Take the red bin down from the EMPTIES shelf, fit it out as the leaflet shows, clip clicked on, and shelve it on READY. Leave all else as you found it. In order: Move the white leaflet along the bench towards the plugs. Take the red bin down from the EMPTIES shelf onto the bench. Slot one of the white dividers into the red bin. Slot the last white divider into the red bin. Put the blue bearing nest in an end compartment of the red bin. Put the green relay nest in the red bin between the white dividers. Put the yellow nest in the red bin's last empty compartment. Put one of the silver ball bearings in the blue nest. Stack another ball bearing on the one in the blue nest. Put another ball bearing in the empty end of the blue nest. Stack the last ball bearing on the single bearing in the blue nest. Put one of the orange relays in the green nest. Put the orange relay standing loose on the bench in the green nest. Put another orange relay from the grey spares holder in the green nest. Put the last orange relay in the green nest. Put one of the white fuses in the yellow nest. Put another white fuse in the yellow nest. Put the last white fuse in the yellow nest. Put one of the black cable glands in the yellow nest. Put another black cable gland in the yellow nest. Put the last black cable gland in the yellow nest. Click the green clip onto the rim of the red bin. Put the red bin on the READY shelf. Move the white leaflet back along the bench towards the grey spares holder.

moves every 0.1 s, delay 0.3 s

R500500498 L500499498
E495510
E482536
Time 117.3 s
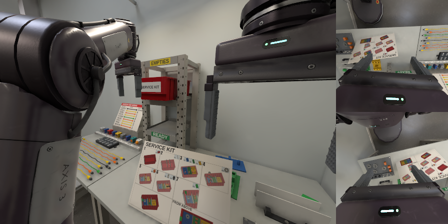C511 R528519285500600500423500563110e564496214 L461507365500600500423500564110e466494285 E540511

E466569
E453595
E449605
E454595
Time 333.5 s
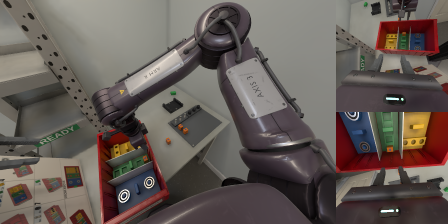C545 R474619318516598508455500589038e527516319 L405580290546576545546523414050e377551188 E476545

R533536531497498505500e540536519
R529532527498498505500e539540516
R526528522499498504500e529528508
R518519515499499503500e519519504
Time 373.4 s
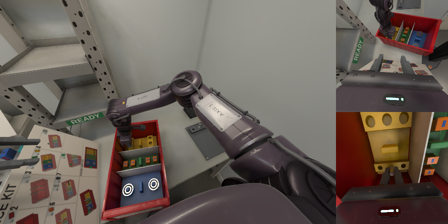C545 R444652334493600498519500402013e516551325 L405580289546577545546523414050e376551187 E476545

hold
R502500499500500500510
R502500499500500500506
hold
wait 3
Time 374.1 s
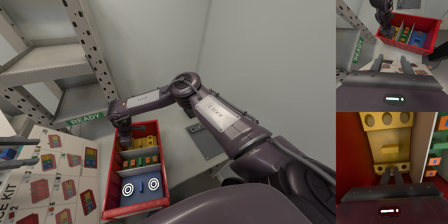C545 R444654334493600499519500402013e516552325 L404580289546577545546523414050e376551187 E476545

hold
hold
R501487499
R501465500
R502451500500499500500
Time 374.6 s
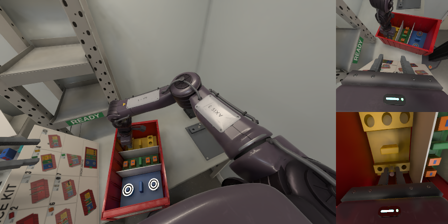C545 R444654334493600498519500402019e516552325 L405580289546577545546523414050e376551187 E476545

R504447500501498500500
R514450503503492500500
R528455509505483500500e529467503
R543466514506478500507e540469504
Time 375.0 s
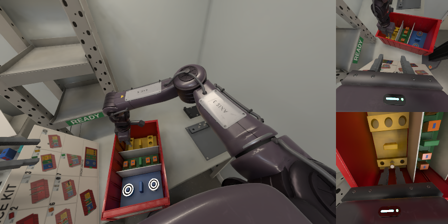C545 R444641334493600499519500402019e518545325 L405580289546577545546523414050e377551187 E476545

R553481517507477500500e548478505
R558493519508476499500e549485503
R559500519508476498500
R558504518507478498500
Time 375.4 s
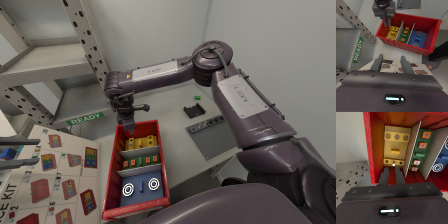C545 R456622338493600504540507409019e532531327 L405580289546576545546523414050e377551187 E476545

R557506518507479497500
R557508518507478497500e547500492
R558510518507478496500e550511491
R557511518508479496500e553525490
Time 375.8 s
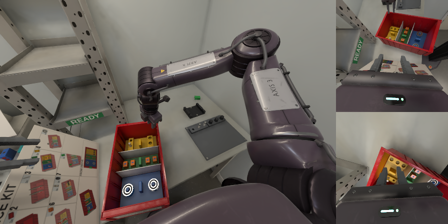C545 R480621346491599513570516430026e556526327 L404580289546577545546523414050e376551187 E476545

R557513518507480496500e554534486
R557514518507479495500e551533480
R557515518508479495500e545529475
R556515518508479494500e540525472
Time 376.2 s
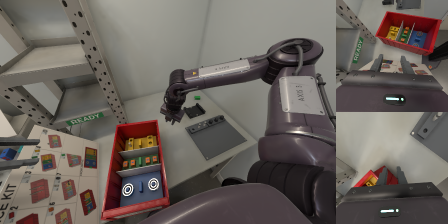C545 R505625355490597522589518459026e579532323 L404580289546576545546523414050e376551187 E476545

R555516518509478493500e537524468
R551515516509478493500e531522469
R545513514508480494500
R533510511506484494500
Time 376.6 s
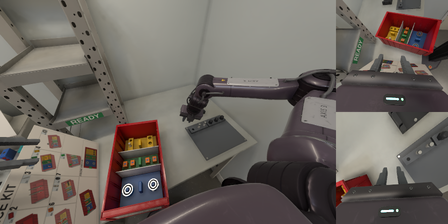C545 R530632363489595529599514491026e601545312 L404580289546577545546523414050e376551187 E476545

R520506506505488495500
R509502503503492497500
R505501500502496499500
R502500500
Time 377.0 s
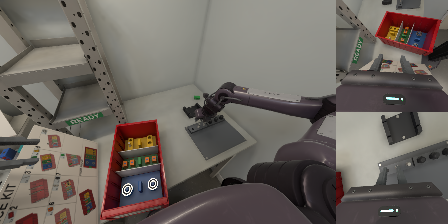C545 R549638370489592537598504521026e612553299 L404580289546577545546523414050e375551187 E476545

hold
hold
hold
hold
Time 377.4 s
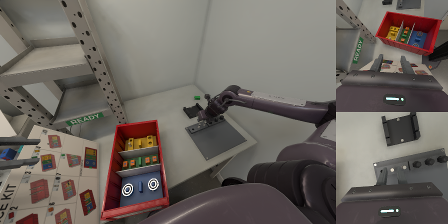C545 R552639371488591539596500529026e614554296 L404580289546577545546523414050e376551187 E476545

hold
R499499498
hold
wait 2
R500511499500500499500
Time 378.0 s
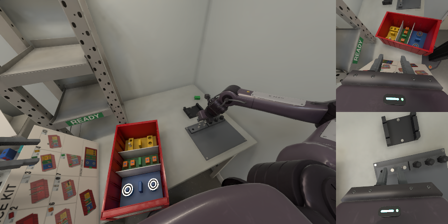C545 R552639371488591539596500529026e614554296 L404580289546577545546523414050e376551187 E476545

R501523498
R501524499
R501520499
R501517499
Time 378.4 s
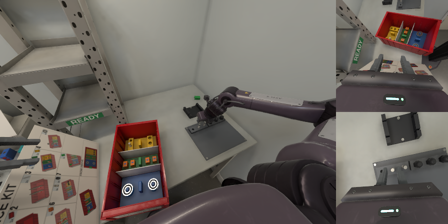C545 R552643371489592539596500529026e613554297 L404580289546577545546523414050e376551187 E476545

R500513499500500500474
R500509498
R500506498
hold
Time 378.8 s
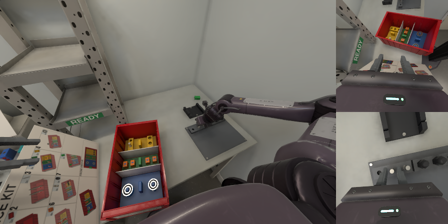C545 R552652371489592539596499529026e611554300 L404580289546577545546523414050e376551187 E476545

hold
hold
hold
R500490499
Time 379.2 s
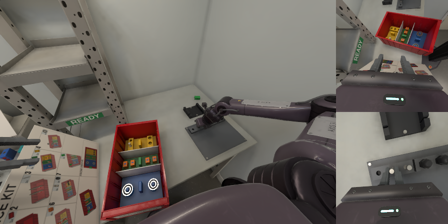C545 R552654371489592539596499529013e610555301 L404580289546577545546523414050e376551187 E476545

R500480499
R500468499
R497459498500497500500
R485455495500485500500
R472455490500473500500
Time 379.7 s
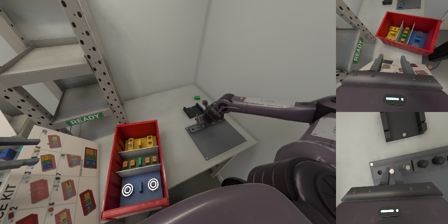C545 R552649371489592539596499529013e612554299 L404580289546577545546523414050e376551187 E476545

R459462484499467500500
R450471481499465500500
R445478480500464500500
R444482478500464500500
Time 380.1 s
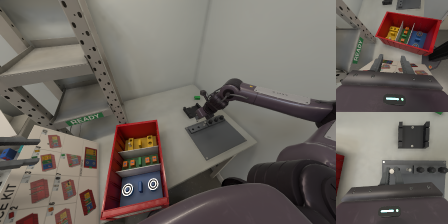C545 R543629368478591535584499554013e614554296 L404580289546577545546523414050e375551187 E476545

R444485477499465500500
R444487477499466501500
R444490476500466501500e463483531
R445492476500466501500
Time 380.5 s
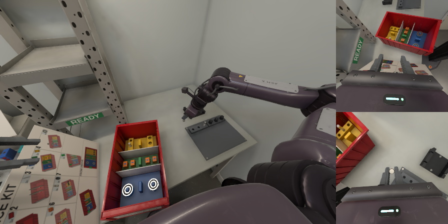C545 R519620359465592518543499590013e607549305 L404580289546577545546523414050e376551187 E476545

R446494477500466500500
R446496476499466500500
R446497476499466501500
R447499477500465501500e436487518
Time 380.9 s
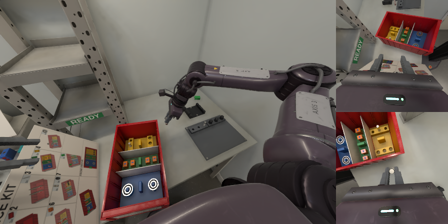C545 R494616349460592497491500600013e592542319 L404580289546577545546523414050e376551187 E476545

R449502477500465501500
R450504478500465500500
R453509479500464500500
R458514481500465501500
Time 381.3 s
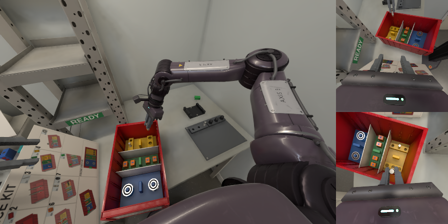C545 R470616338468592476441501581013e566537329 L404580289546577545546523414050e376551187 E476545

R469525485500470501500
R482534490500476501500
R493535495500486501500
R500530499
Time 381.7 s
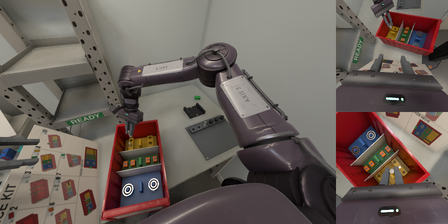C545 R450621330485591462408501539013e533534328 L404580289546577545546523414050e377551187 E476545

R503521500
R502512499
R501506499
R501503499
